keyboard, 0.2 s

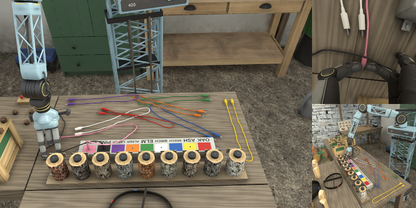R -467 942 778, 1 100 -8, 20 -9 -98, 4, tips 0 -16 158, 30 97 176, 0 11 160, -30 97 175. Camera 1751, -1 69 73, 100 1 0

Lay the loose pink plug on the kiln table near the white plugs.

> a4 r2 s2 x4
